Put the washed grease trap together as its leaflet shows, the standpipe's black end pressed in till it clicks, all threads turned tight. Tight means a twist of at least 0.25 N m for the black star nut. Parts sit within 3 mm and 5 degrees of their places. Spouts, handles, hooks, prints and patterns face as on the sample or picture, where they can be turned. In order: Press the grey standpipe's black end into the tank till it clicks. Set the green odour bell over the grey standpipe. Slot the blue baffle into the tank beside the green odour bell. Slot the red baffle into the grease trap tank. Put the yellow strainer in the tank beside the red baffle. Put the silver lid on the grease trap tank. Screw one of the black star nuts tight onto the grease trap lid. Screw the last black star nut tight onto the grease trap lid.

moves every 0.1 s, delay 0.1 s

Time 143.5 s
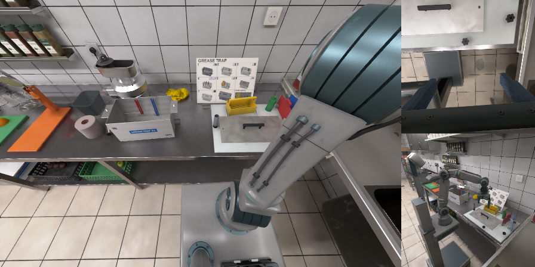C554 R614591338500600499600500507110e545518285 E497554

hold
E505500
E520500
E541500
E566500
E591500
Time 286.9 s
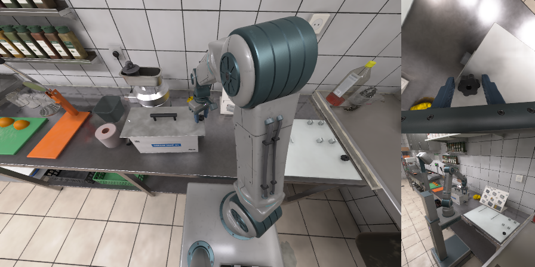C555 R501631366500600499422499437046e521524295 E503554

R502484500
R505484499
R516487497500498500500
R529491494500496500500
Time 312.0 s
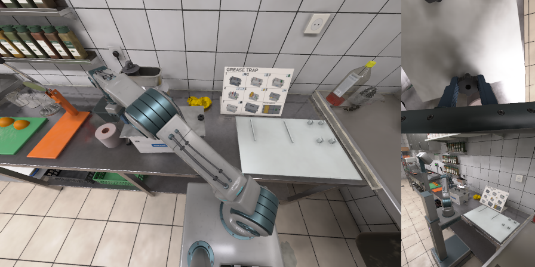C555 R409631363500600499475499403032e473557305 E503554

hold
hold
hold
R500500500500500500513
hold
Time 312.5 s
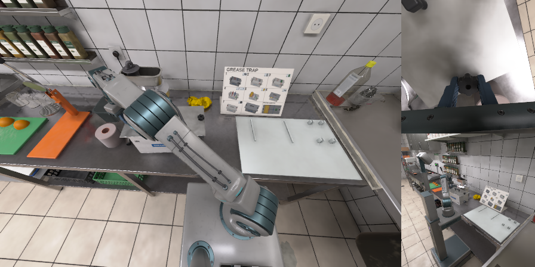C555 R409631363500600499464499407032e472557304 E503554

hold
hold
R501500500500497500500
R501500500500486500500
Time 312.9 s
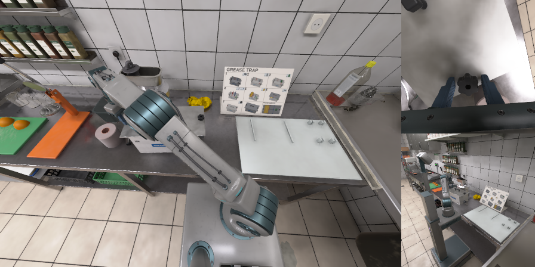C555 R409631363500600499464499407045e472557304 E503554

R500500500500474500500
R500499500500461500500
R500499500500451500500
R501500500500447500500
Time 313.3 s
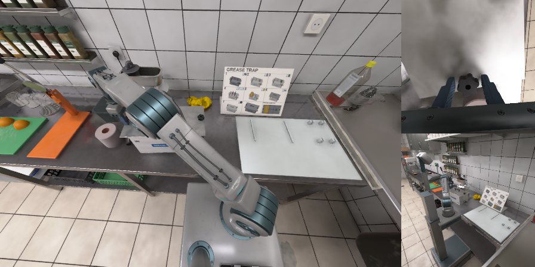C555 R409631363500600499500499400045e474557305 E503554

R501500500500447500500
R500500500500447500500
R500500500500447500500
R500500500500447500500
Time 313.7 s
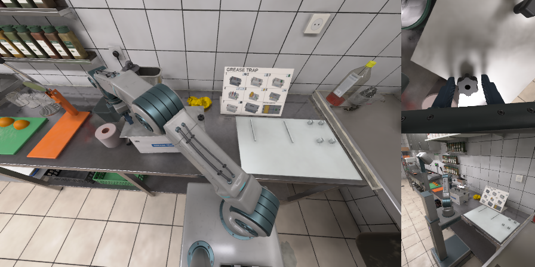C555 R409631363501600499571499429045e476556308 E503554

R500500499500447500500
R500500500500447500500
R500500500500447500500
R501500500500447500500
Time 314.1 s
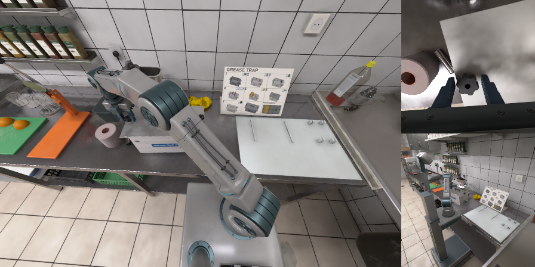C555 R409631363501600500600499501045e479556312 E503554

R501499500500447500500
R500499500500447500500
R500500500500447499500
R500500500500446499500
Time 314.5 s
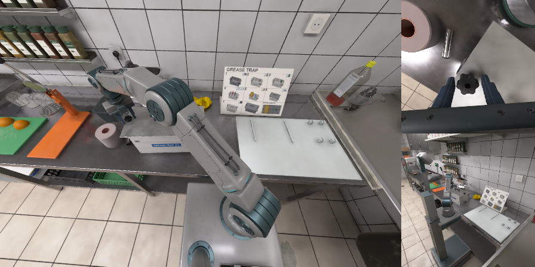C555 R409631363500600500570500571045e482556315 E503554

R500500500500446500500
R500500500500447500500
R500500500500447500500e507503511
R500500500500447500500
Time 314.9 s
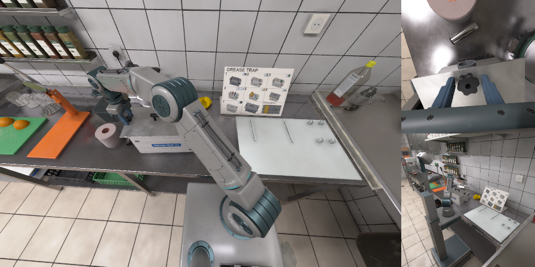C555 R409631363500600500498500600045e484557318 E503554

R501500500500447500500
R501500499500447500500
R500500500500447499500
R500500500500447499500
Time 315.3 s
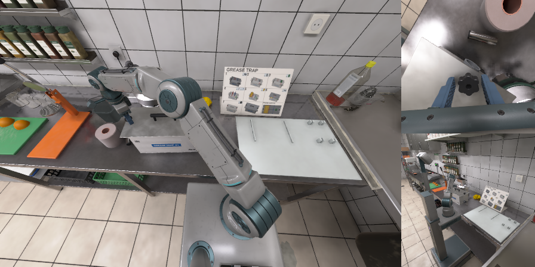C555 R409631363500600500427500569045e487559323 E503554

R500500500500448500500
R501500500500455500500
R500500500500466500500
R499500500500481500500
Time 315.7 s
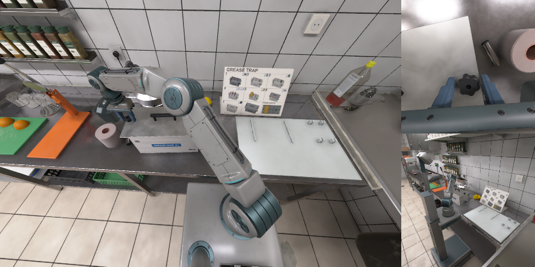C555 R409631363500600500400500501045e488561326 E503554

hold
hold
R501499500500500500484
hold
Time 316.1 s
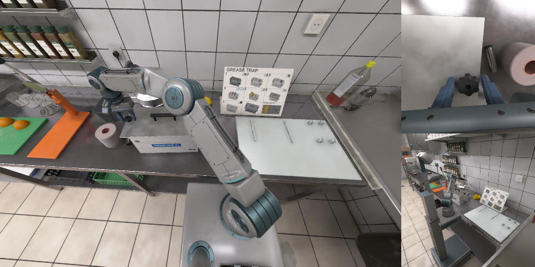C555 R409631363500600500401500484045e488562326 E503554

R501500500
hold
R501500500500502500500
R500500500500513501500
R500500500500527501500
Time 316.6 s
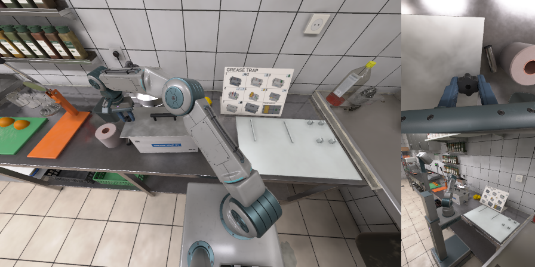C555 R409631363500600500401500485032e489561326 E503554

R501500500500540500500
R501500500500548500500
R501500500500552500500
R501500500500553500500
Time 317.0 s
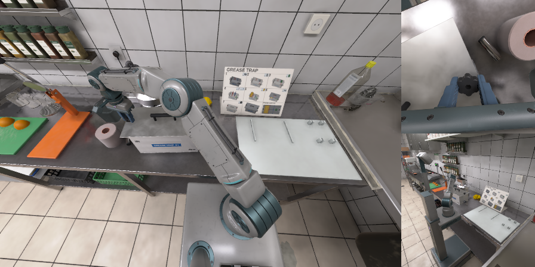C555 R409631363500600500408500538032e487560324 E503554

R501500500500553500500
R501500500500553501500
R501500500500553500500
R501500500500553500500
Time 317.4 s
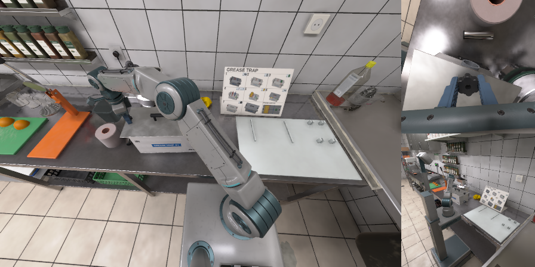C555 R409631363500600499462501592032e485558320 E503554

R501500500500553500500
R501500500500553500500
R501500500500553500500
R501500500500553500500
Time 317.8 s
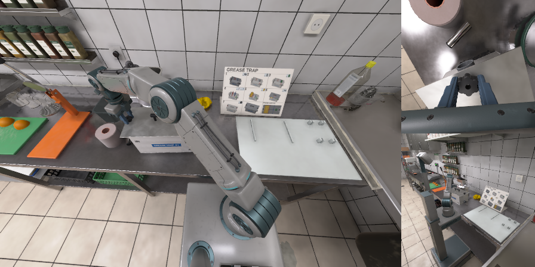C555 R409631363500600499539500592032e483557317 E503554

R501500499500553500500
R501500499500553500500
R501500499500553500500
R501500500500553500500
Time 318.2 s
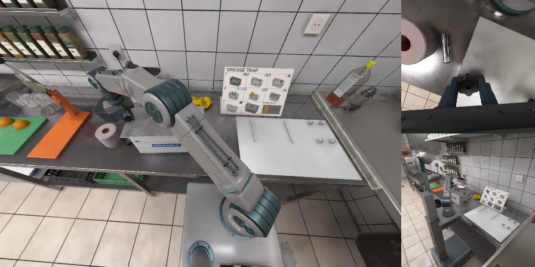C555 R409631363500600499593500538032e480556313 E503554

R501500500500552500500
R501500500500552500500
R501500500500553500500
R501500499500553500500
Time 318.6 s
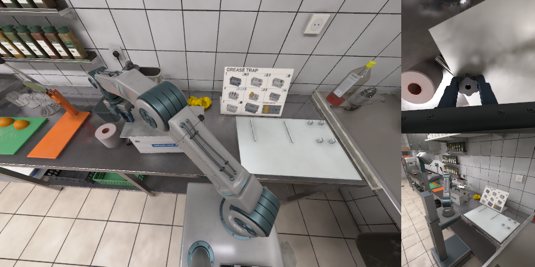C555 R409631363500600499592499461032e478557310 E503554

R501500499500553500500
R501500500500553500500
R501500500500553500500
R501500500500552500500
